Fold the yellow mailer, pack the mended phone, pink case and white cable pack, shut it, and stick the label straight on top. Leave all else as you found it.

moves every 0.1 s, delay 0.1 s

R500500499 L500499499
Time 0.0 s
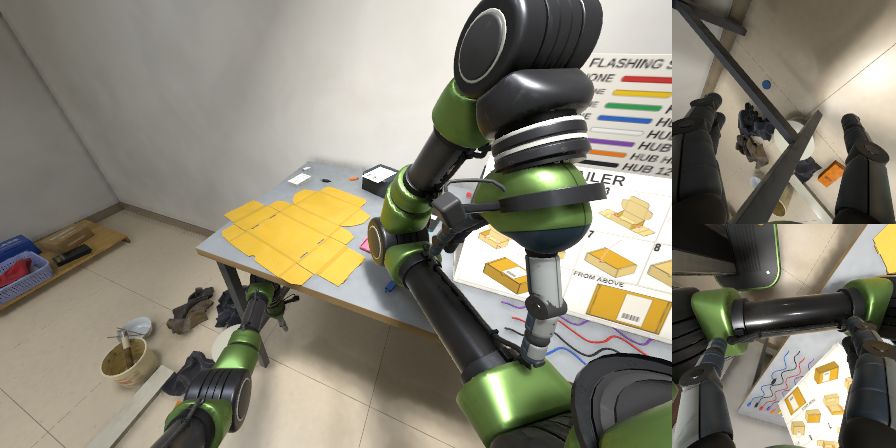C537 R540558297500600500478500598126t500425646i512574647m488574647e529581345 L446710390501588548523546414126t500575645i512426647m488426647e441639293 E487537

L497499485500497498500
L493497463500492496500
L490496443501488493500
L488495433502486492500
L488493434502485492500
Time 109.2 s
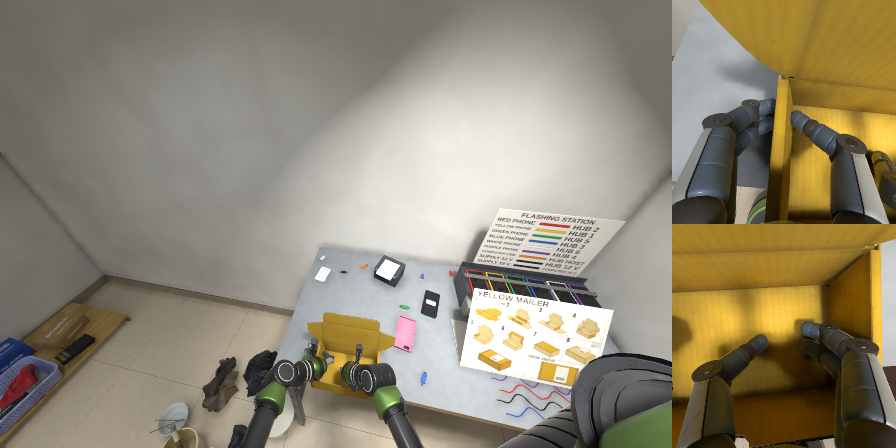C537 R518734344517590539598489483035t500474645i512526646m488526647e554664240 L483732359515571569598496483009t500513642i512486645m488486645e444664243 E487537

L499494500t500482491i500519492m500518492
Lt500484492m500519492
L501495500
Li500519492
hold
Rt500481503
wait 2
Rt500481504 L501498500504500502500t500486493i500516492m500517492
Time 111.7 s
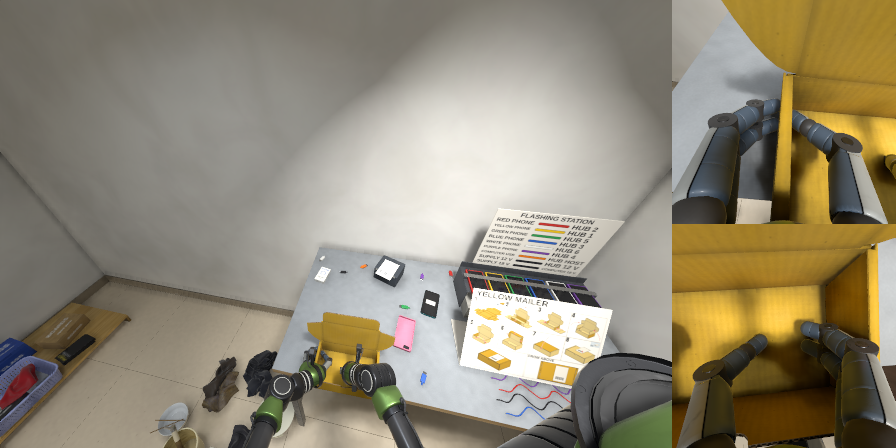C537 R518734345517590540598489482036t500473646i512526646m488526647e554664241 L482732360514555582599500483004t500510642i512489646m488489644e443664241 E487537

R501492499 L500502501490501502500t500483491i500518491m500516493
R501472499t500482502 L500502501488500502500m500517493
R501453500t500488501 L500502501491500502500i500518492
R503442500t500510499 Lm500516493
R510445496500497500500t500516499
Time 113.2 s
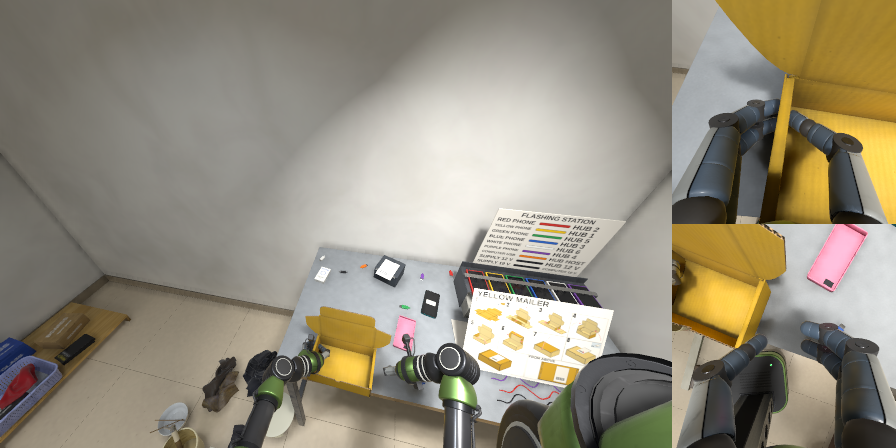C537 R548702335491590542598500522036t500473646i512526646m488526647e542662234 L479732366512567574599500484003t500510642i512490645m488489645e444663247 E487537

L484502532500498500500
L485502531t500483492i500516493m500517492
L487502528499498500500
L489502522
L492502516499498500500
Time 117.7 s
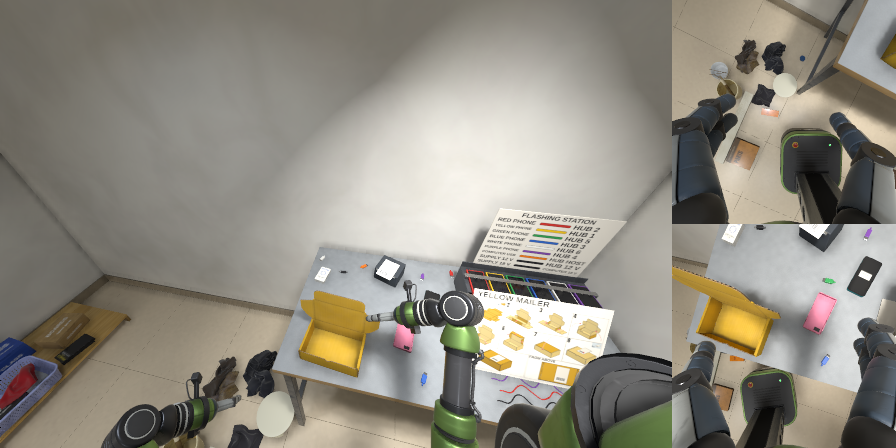C537 R544664355490586551599503513126t500415639i512583641m488584641e550665259 L410702306492590543598500520104t500561646i512440647m488440646e454663215 E487537

L495500494
hold
hold
hold
hold
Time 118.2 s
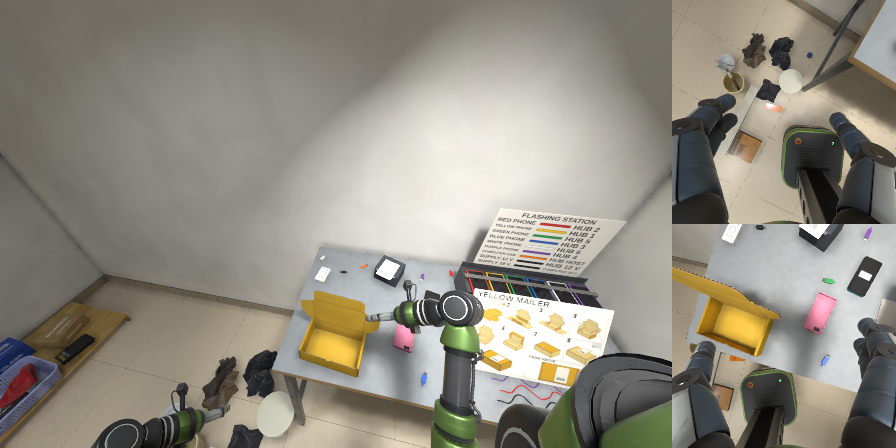C537 R544664355491586551599503513126t500415639i512583641m488584641e550665259 L407702304491591541598500522104t500561646i512440647m488440646e455663215 E487537

hold
R501499498 L499500497
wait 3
L500499499
R500495498e500496500 L500495499e500496500
R500488499e500489500 L500488499e500488500
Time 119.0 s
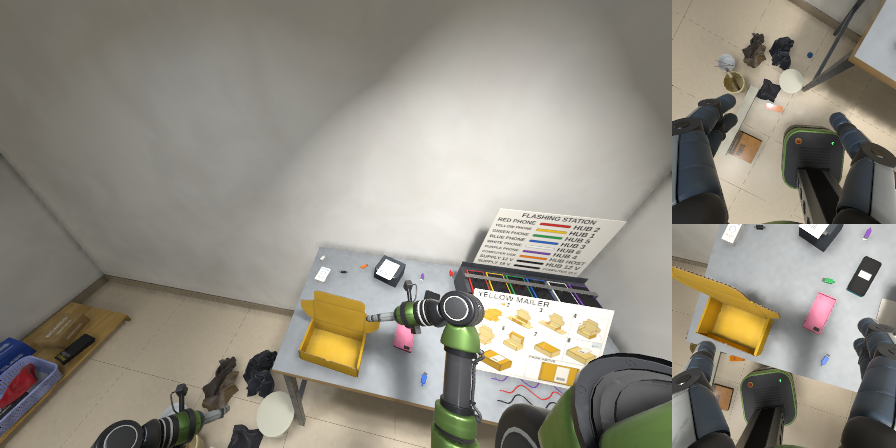C537 R544664355491586551599503513126t500415639i512583641m488584641e550665259 L407702303491591541598500522104t500561646i512440647m488440646e455663215 E487537

R500478499e500480501 L500478499e500480500
R500470499e501475502 L500471499e500475500
R500467499e501473504 L500467499e500473500
R500469499e501473502 L500469499e500473500
R500472498e500473501 L500471499e500473500
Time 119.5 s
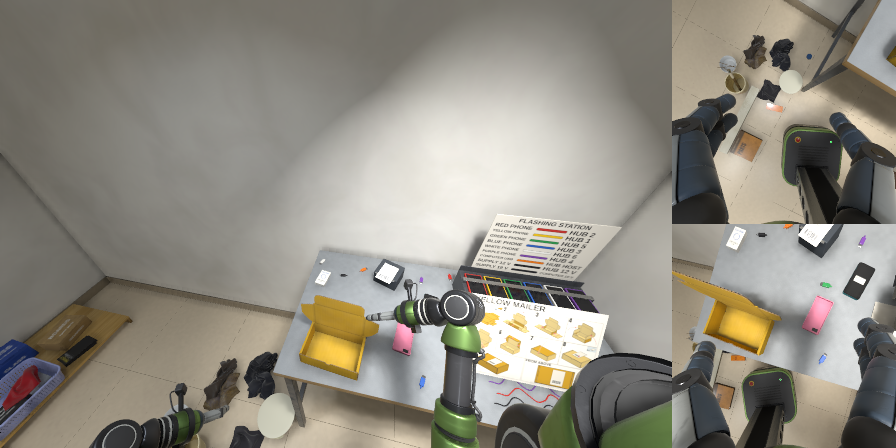C537 R544663355491585551599503513126t500415639i512583641m488584641e551665260 L407700303491591541598500522104t500561646i512440647m488440646e455663216 E487537

R500473498e500474499 L500474499e500473500
R500477498e499474497 L500477499e501473499
R500484499e499479496 L500484499e501478499
hold
hold
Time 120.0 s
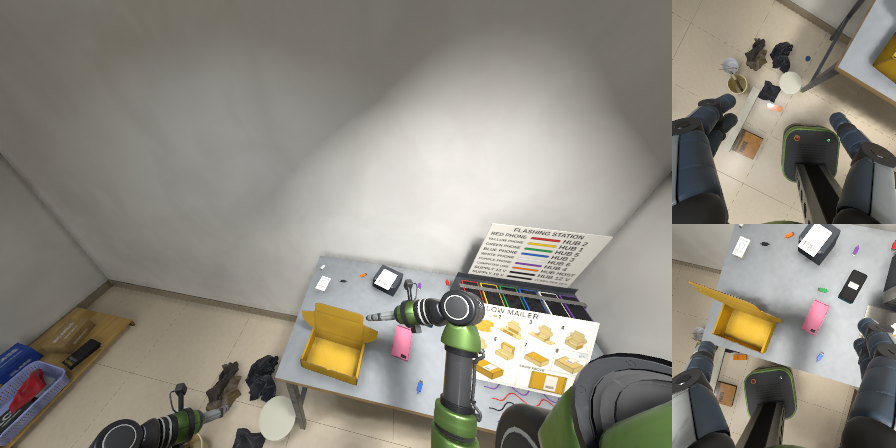C537 R544664355491586551599503513126t500415639i512583641m488584641e550664259 L407701303490591541598500522104t500561646i512440647m488440646e455662215 E487537

hold
hold
B501499500
B503495500
B508486500
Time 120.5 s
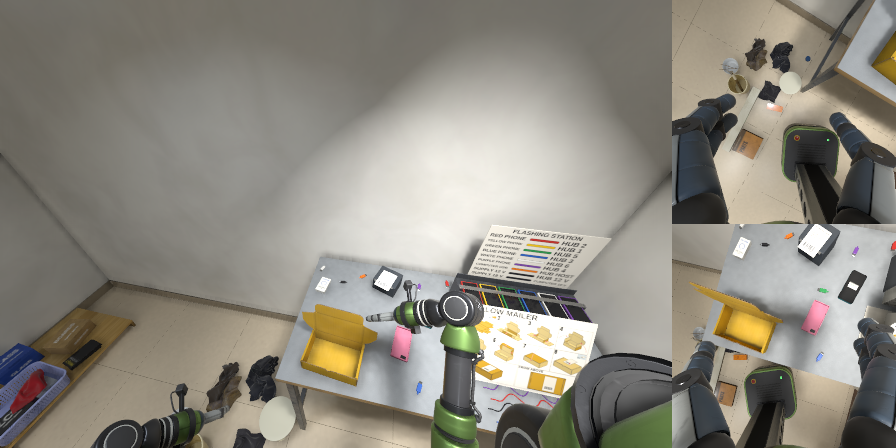C537 R544664355491586551599503513126t500415639i512583641m488584641e551665259 L407702303491591541598500522104t500561646i512440647m488440646e456663216 E487537

B515476499
B521466499
B525458498
L504500503 B528452498
B531447498
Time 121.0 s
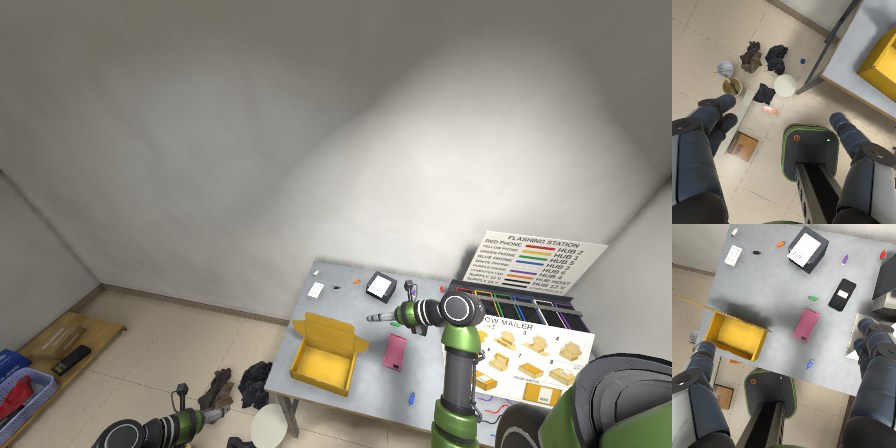C537 R545664356491585551599503513126t500415639i512583641m488584641e552665260 L408702304491591541598500522104t500561646i512440647m488440646e457663216 E487537

L500500499 B534444498
B535442498
B534443498
B533444498
B531448498
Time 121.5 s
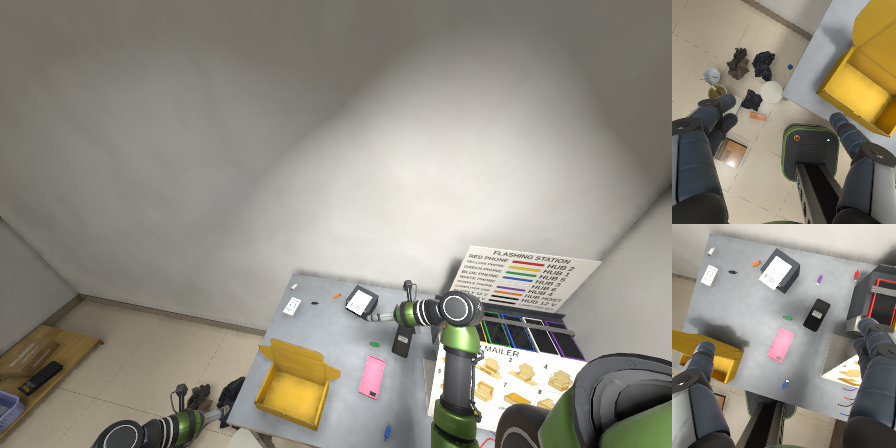C537 R544664355491586551599503513126t500415639i512583641m488584641e553665261 L407702303490591541598500522104t500561646i512440647m488440646e457663217 E487537

R500499497 B528453499
B524460499
B519468499
B514477499
B508487499
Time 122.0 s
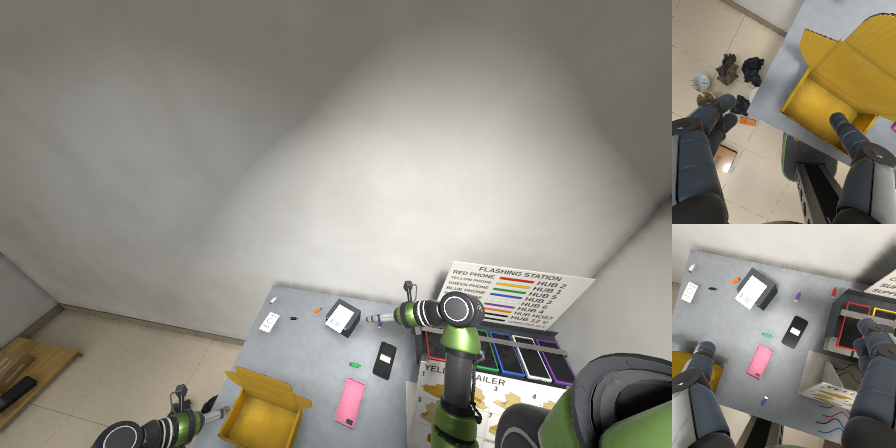C537 R544665354490586551599503513126t500415639i512583641m488584641e549665257 L406701302490591541598501522104t500561646i512440647m488440646e454663214 E487537

hold
hold
hold
hold
hold
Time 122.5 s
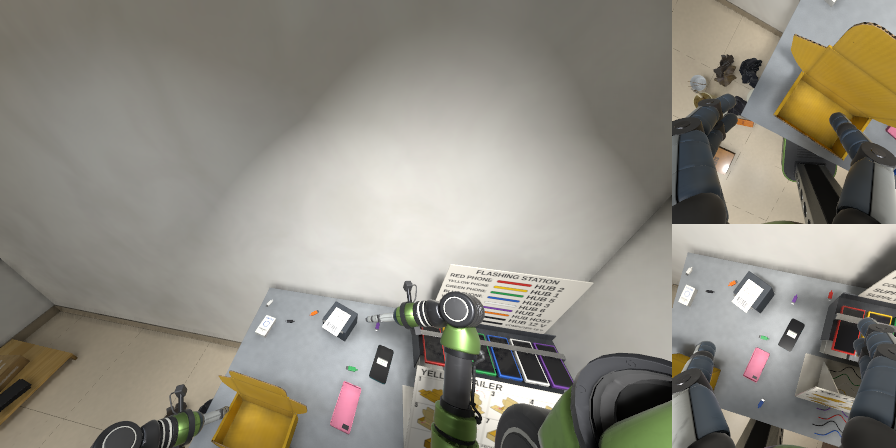C537 R545664355491585551599503513126t500415639i512583641m488584641e551665259 L408702303491591541598500522104t500561646i512440647m488440646e456663216 E487537

hold
hold
hold
hold
hold
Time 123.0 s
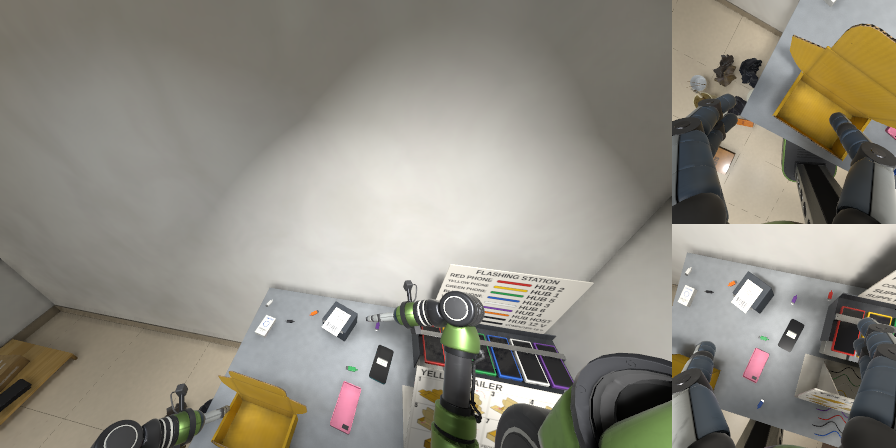C537 R544664355490586551599503513126t500415639i512583641m488584641e550665258 L407702303490591541598501522104t500561646i512440647m488440646e455663215 E487537

hold
hold
hold
E514510
E541530
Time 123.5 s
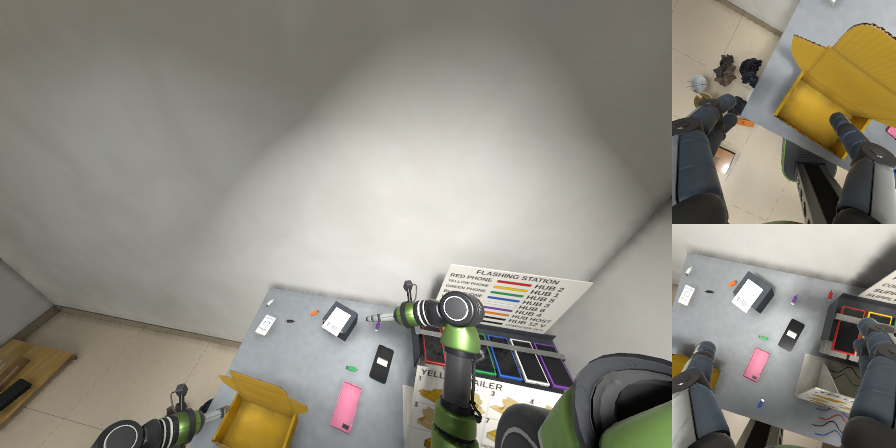C537 R544664355491586551599503513126t500415639i512583641m488584641e550665259 L407702303491591541598500522104t500561646i512440647m488440646e455663215 E487537

E576556
E605578
E621590
E619589
E600575
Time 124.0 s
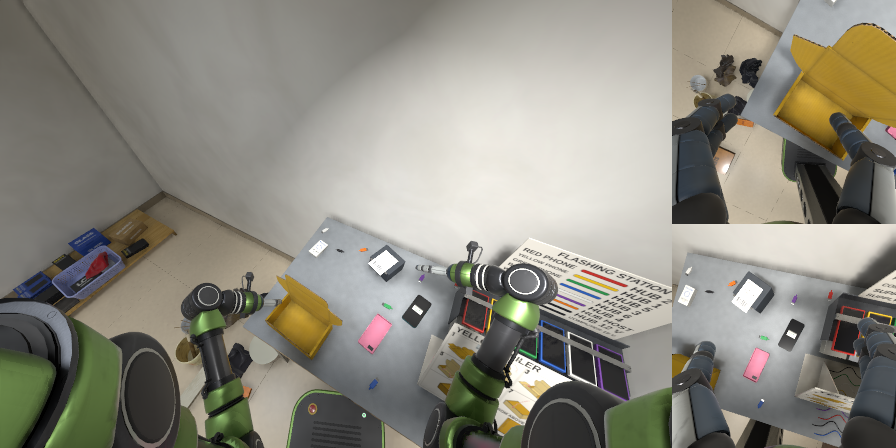C553 R588659331510586551597503475126t500415639i512583641m488584641e557659240 L442696335507591542599500483104t500561646i512440647m488440646e453657236 E509553

E566549
hold
hold
hold
hold
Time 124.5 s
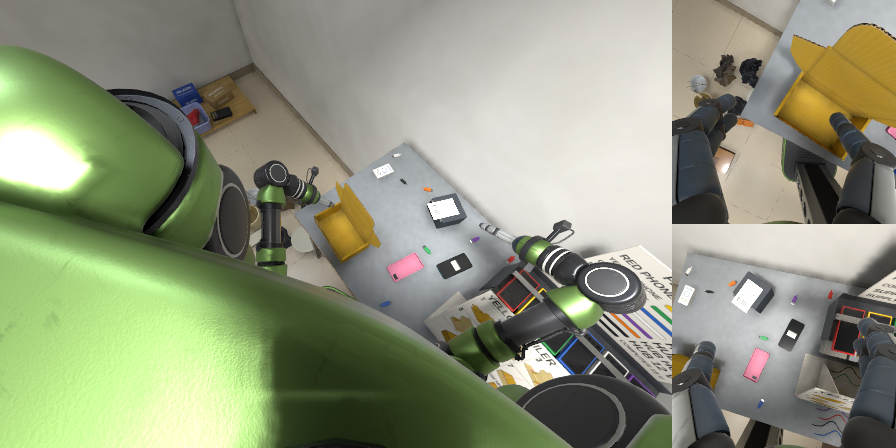C569 R617655297528586544582503443126t500415639i512583641m488584641e556655222 L481692352521591537586500450104t500561646i512440647m488440646e457653255 E530569

hold
hold
R500523500497493498500
R502548501494487496500
R502567502493483493500
R502572502493483490500
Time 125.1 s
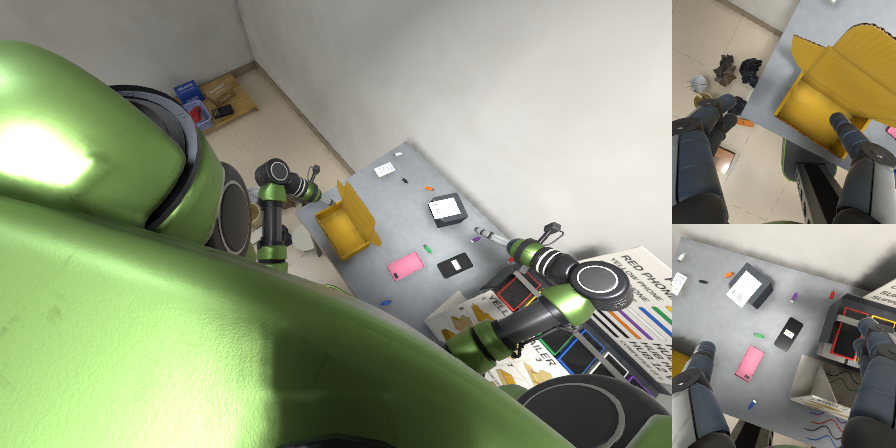C569 R618667297526587542588497452126t500415639i512583641m488584641e554655221 L482692352521591537586500449104t500561646i512440647m488440646e457653255 E530569

R501572502491482489500
R502572502488480489500
R502572502486478491500
R502570502484476492500
R502559502483477497500
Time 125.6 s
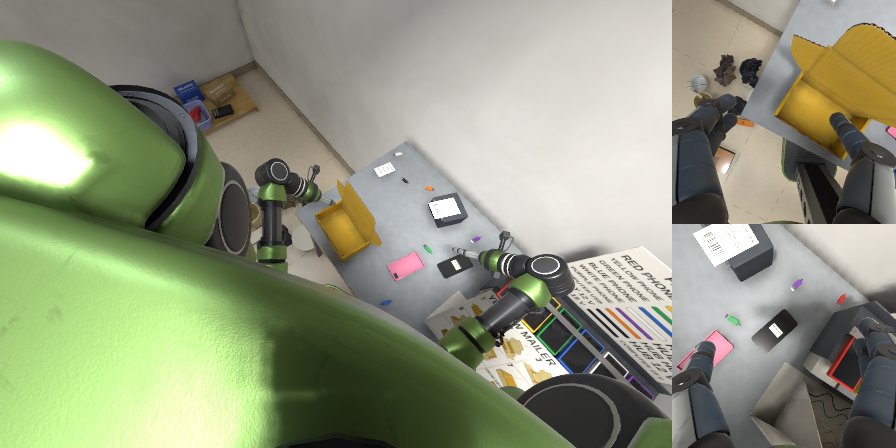C569 R619699299527590535596478483126t500415639i512583641m488584641e555655222 L482692352521591537586500449104t500561646i512440647m488440646e457653256 E530569

R502547502482478502500
R503538502482479506500
R503536502481480507500
R502540502481480509500
R502545502480479510500
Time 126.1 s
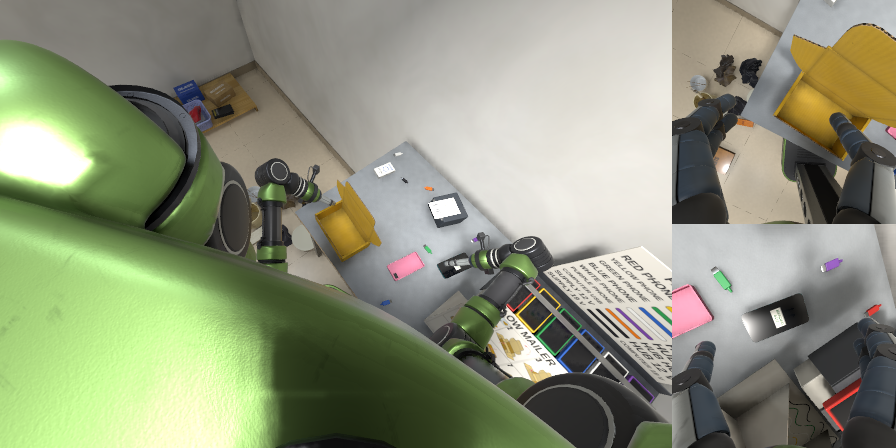C569 R620717299515597519597482516126t500415639i512583641m488584641e565654231 L482692352521591537586500449104t500561646i512440647m488440646e457653255 E530569

R501543501482481510500
R500528500488487507500
hold
hold
R498499498499500500500
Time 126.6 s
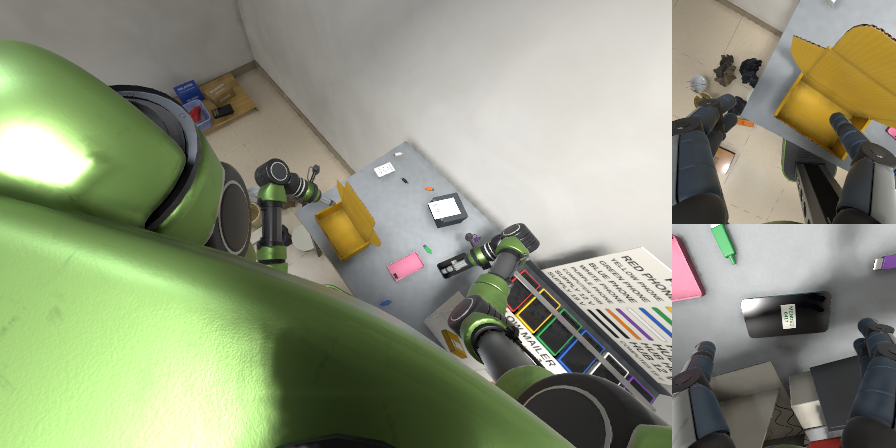C569 R620730299502600501593498538126t500415639i512583641m488584641e578647246 L481692352521591537586500449104t500561646i512440647m488440646e456653255 E530569

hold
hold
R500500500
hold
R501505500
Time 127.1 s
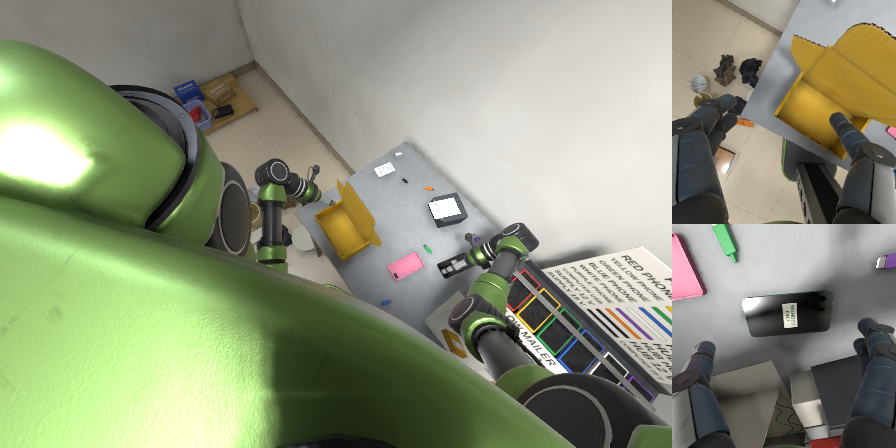C569 R620730299502600500593498538126t500415639i512583641m488584641e578647247 L482692352521591537586500449104t500561646i512440647m488440646e457653255 E530569

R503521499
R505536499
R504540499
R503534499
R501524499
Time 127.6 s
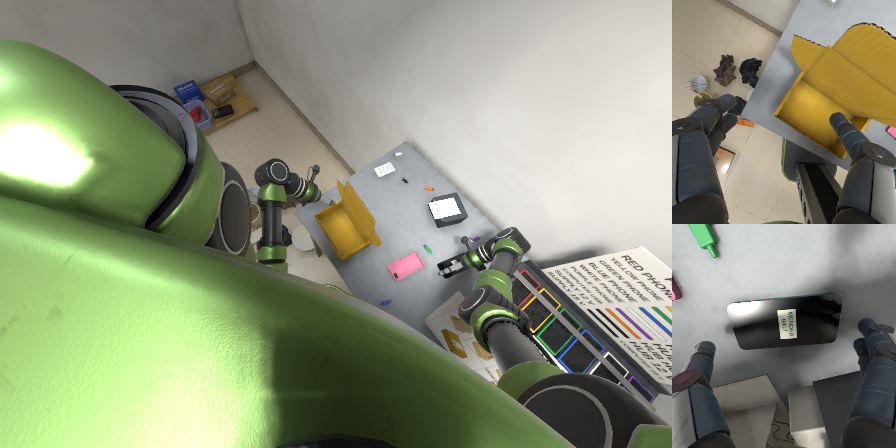C569 R622742300501600500593499538126t500415639i512583641m488584641e583644252 L482692352521591537586500449104t500561646i512440647m488440646e457653255 E530569

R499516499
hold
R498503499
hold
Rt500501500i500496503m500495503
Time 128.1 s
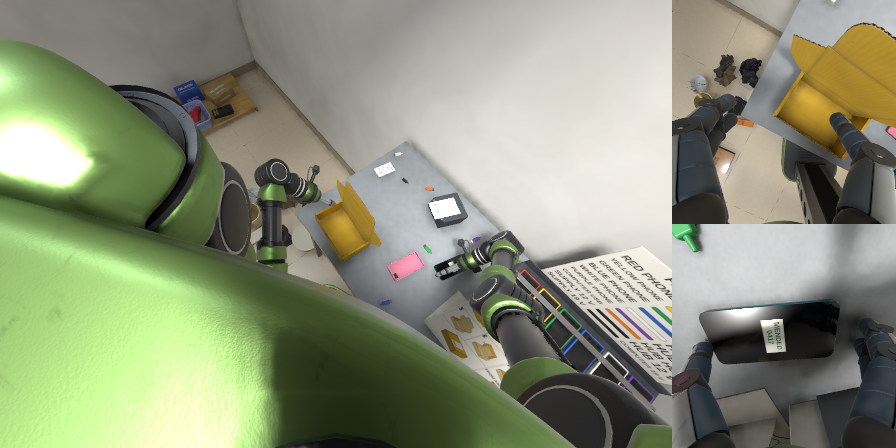C569 R622747299501600500593499538126t500413638i512583641m488584641e589639257 L482692352521591537586500449104t500561646i512440647m488440646e457653255 E530569

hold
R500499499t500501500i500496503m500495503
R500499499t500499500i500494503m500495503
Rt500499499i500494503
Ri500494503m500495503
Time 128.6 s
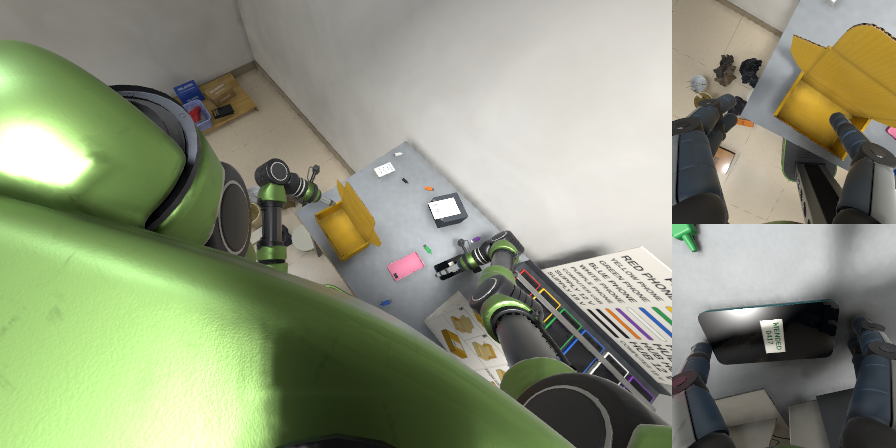C569 R622747299501600500593499538126t500411637i512578644m488578645e588639256 L481692352521591537586500449104t500561646i512440647m488440646e457653255 E530569

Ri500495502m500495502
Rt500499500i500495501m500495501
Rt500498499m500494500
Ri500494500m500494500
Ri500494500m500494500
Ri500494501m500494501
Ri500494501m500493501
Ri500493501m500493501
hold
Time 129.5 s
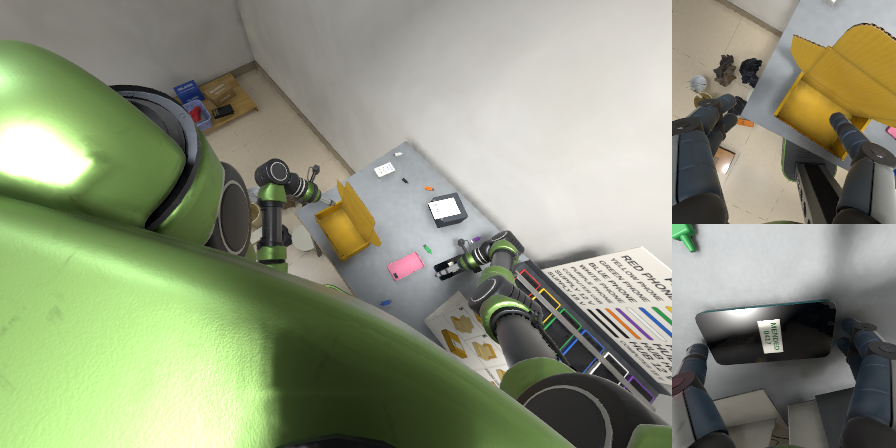C569 R622747299502600501593498538126t500409635i512567646m488566646e588640256 L481692352521591537586500449104t500561646i512440647m488440646e457653255 E530569

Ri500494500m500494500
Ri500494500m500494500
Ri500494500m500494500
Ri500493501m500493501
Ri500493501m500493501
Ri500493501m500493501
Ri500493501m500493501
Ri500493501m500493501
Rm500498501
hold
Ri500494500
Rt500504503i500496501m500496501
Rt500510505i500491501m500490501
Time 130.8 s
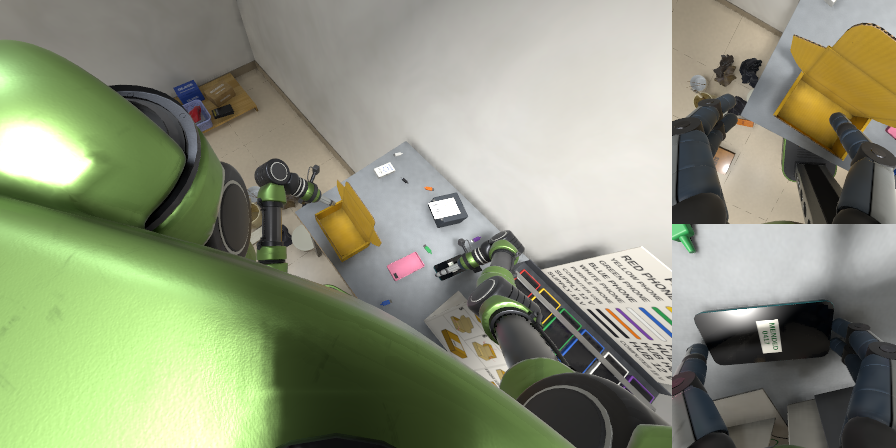C569 R622747300503600501593497538126t500409635i512558646m488559646e588640256 L482692352521591537586500449104t500561646i512440647m488440646e457653255 E530569

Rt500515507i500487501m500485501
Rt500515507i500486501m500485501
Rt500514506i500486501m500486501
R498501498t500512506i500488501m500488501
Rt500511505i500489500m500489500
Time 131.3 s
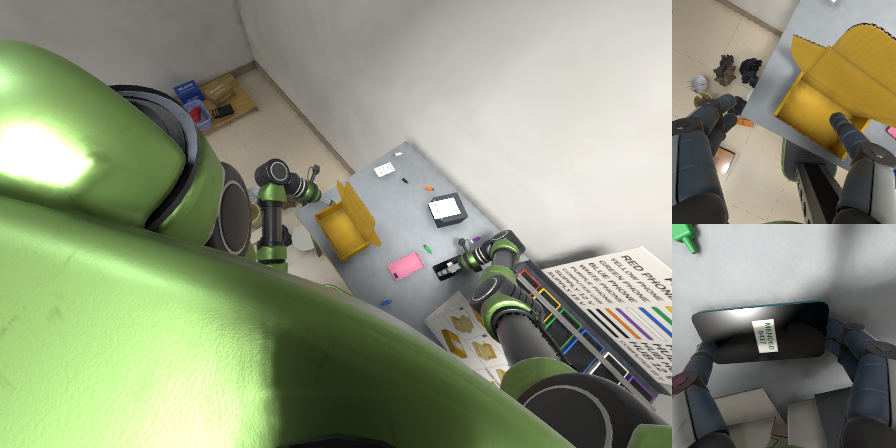C569 R622746300501600500593499538118t500417639i512552647m488552647e589639257 L481692352521591537586500449104t500561646i512440647m488440646e457653255 E530569

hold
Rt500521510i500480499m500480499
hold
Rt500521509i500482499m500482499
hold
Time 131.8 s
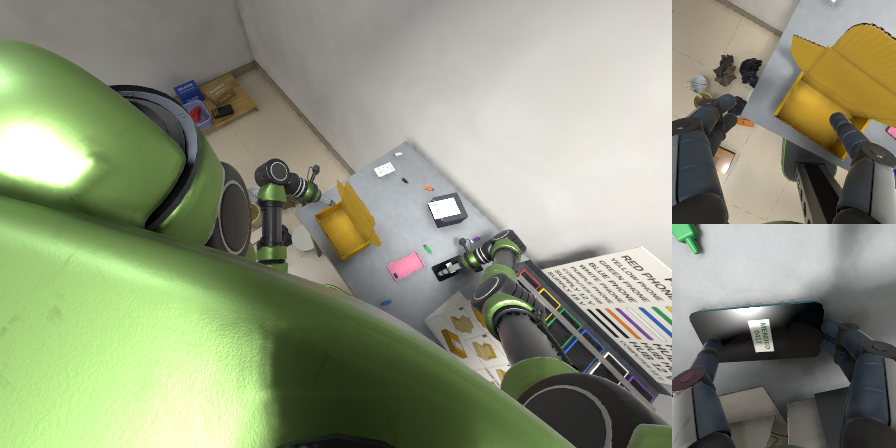C569 R623746300500600500593500538107t500422644i512547647m488547647e590638257 L481692352521591537586500449104t500561646i512440647m488440646e457653255 E530569

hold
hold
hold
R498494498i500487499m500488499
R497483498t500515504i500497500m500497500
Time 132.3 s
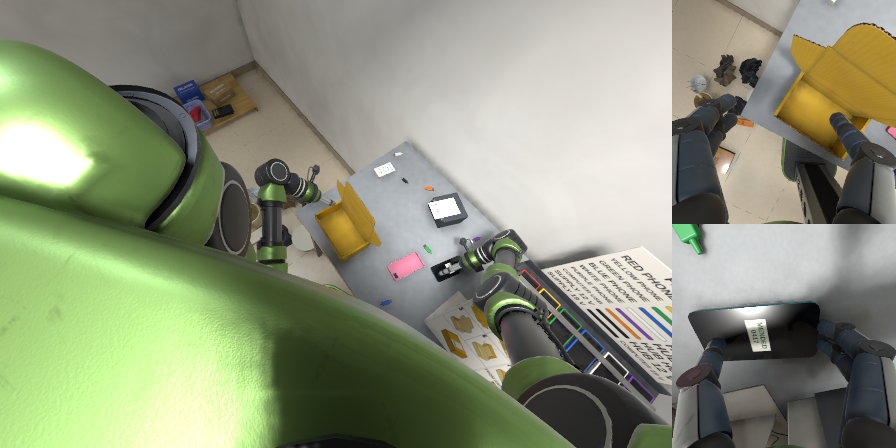C569 R622745300499600499593501538102t500425645i512544647m488544647e590638258 L481692352521591537586500449104t500561646i512440647m488440646e457653255 E530569

R491475495t500504501i500518502m500518502
R485472493t500486494i500538497m500538497
R480472491t500475489i500544491m500544491
R479475491
R485482494
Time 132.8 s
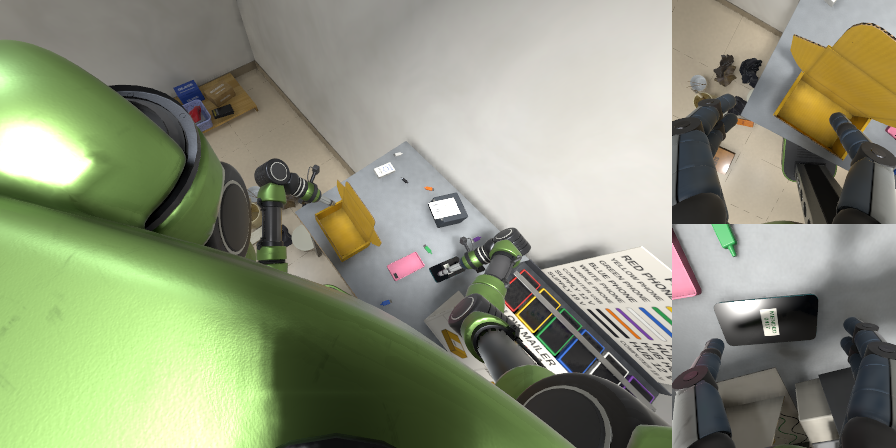C569 R618735298501600500593499538126t500419642i512577644m488577644e578647247 L481692352521591537586500449104t500561646i512440647m488440646e457653255 E530569

hold
hold
Rm500501499
hold
hold
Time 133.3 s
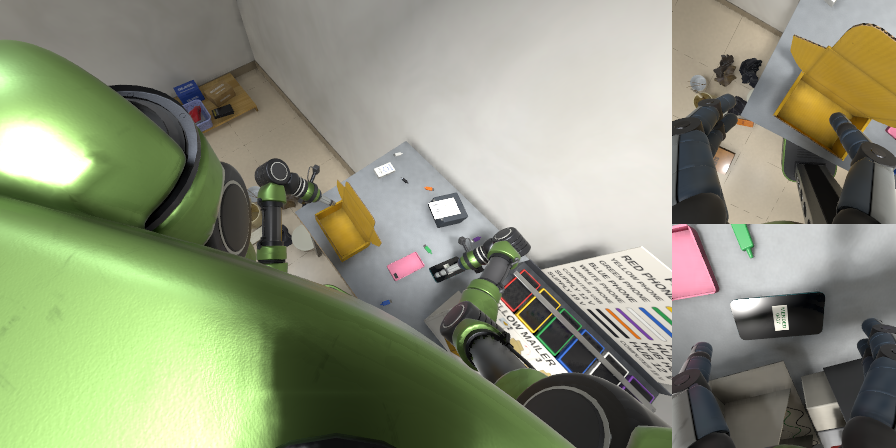C569 R615732297502600500593498538126t500412638i512586639m488587639e574650243 L482692352521591537586500449104t500561646i512440647m488440646e457653255 E530569

hold
hold
hold
hold
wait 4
R497516498t500502501i500499501m500498501
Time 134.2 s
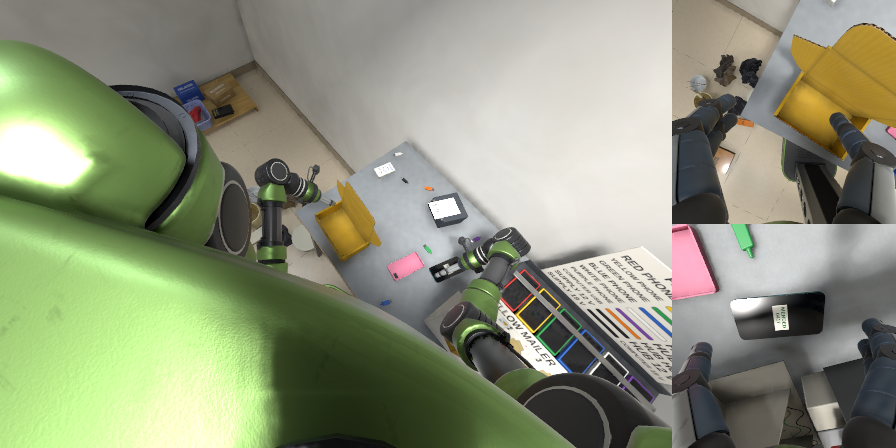C569 R615732297502600500593498538126t500412638i512586639m488587639e574650243 L482692352521591537586500449104t500561646i512440647m488440646e457653255 E530569

R494531498
R494537498
R496532499m500499501
R498523499i500499500
R499517499
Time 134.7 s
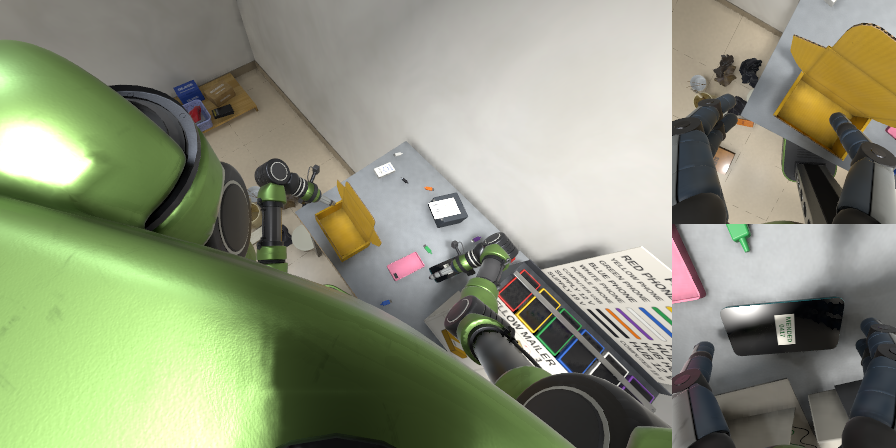C569 R613745296502600500593499538126t500414639i512585640m488585640e577648247 L481692352521591537586500449104t500561646i512440647m488440646e457653255 E530569

R499509499
hold
hold
hold
Rt500505503i500496503m500495503
hold
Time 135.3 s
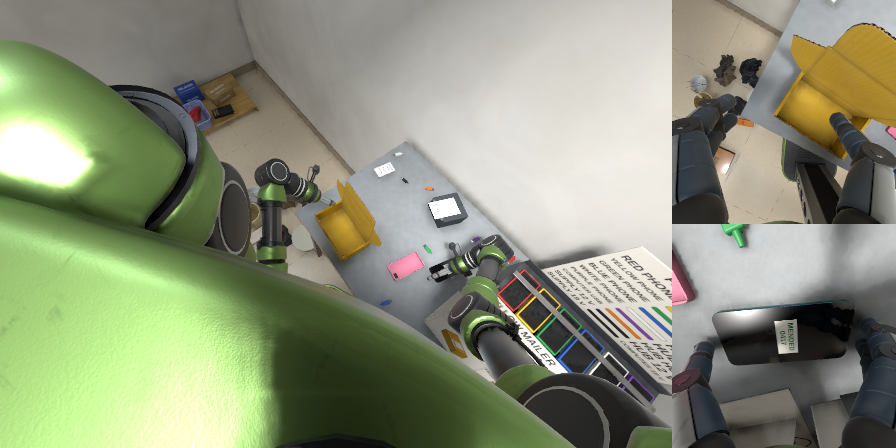C569 R613747296502600500593498538126t500414639i512584640m488584640e578647248 L482692352521591537586500449104t500561646i512440647m488440646e457653255 E530569

Rt500505503i500496503m500495503
Rt500504503i500495503m500496503
Rt500504502i500495503m500496502
Rt500504503i500494503m500496503
Rt500506503i500495503m500495503
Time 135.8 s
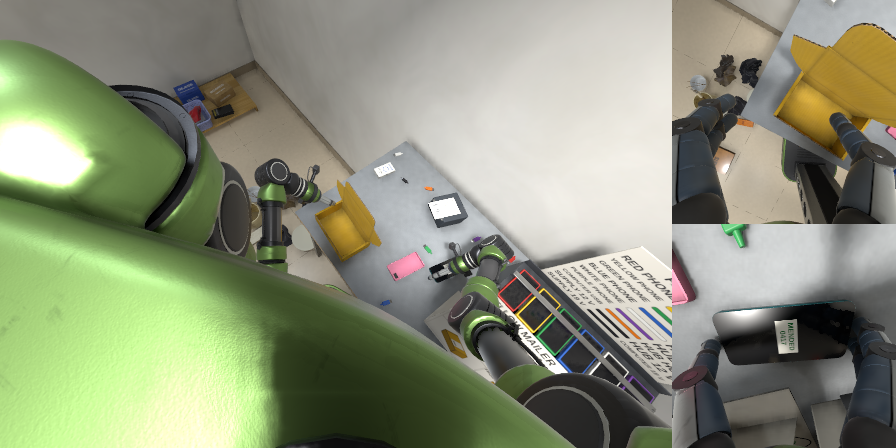C569 R613747296502600500593498538126t500420643i512578645m488578644e578647248 L482692352521591537586500449104t500561646i512440647m488440646e457653255 E530569

Ri500494502
Rt500508502i500499500m500493501
Rm500498501
Rt500504502i500497502m500496502
Rt500510504i500490504m500490504
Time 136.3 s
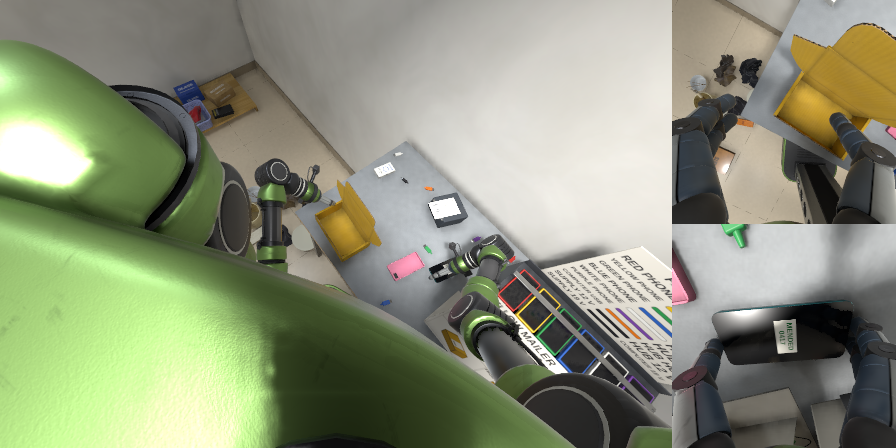C569 R613747296501600500593499538126t500423643i512577645m488576645e578647248 L482692352521591537586500449104t500561646i512440647m488440646e457653255 E530569

Rt500516506i500485505m500484505
Rt500518506i500485505
Rt500520507i500485505m500484504
hold
R499500499
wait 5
R500487500502501498500 L487507519
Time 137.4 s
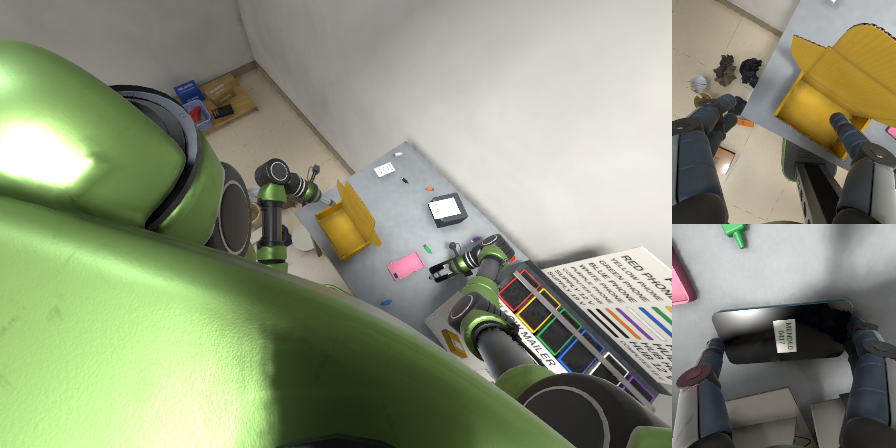C569 R613747296501600500593499538126t500424645i512574646m488574646e578647248 L482692352521591537586500449104t500561646i512440647m488440646e457653255 E530569

R499472499504504496500 L474514538
R499454499508511492500 L464519553
R496442498510518490500 L462521556
R489436496510523492500 L464522552499497500500
R480437494509526495500 L468523547498493500500
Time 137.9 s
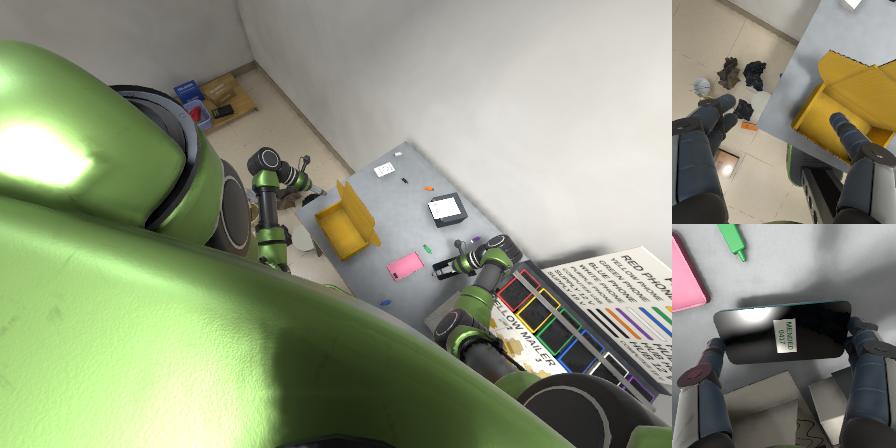C569 R613734296509599507596489527126t500424645i512574646m488574646e568652237 L472698367522591536586500449104t500561646i512440647m488440646e456655270 E530569

R463454491505525500500 L476520537496486500500
R448473489502524503500 L483517528494479499500
R437490487499521506500t500518506m500483505 L488514521493474499500
R433498486498519508500 L489514518493472498500
R431502486498518508500 L490514518493471498500
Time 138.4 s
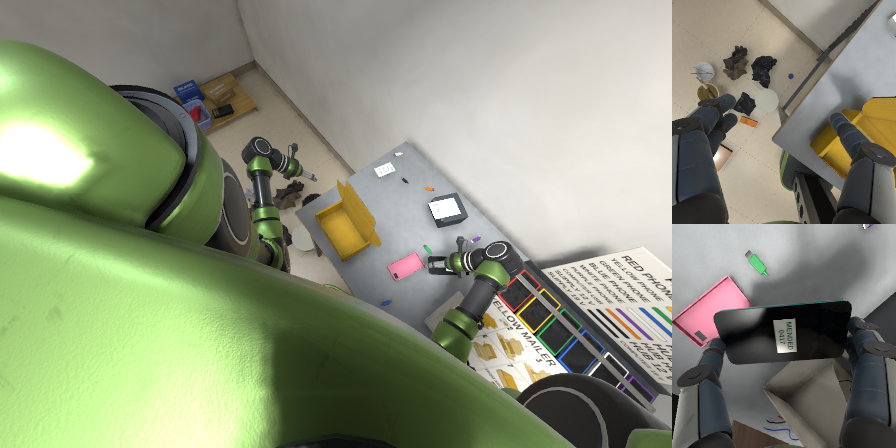C569 R598717293514599509599487491126t500424645i512574646m488574646e552655219 L462707383515593534595496469104t500561646i512440647m488440646e454655285 E530569

R431503485498518506500 L490515518492471498500
R431503485499520504500 L490515518492471498500
R434503486500520503500 L490516517492472498500
R451502489501515502500 L490516518492472498500
L491516517492472499500
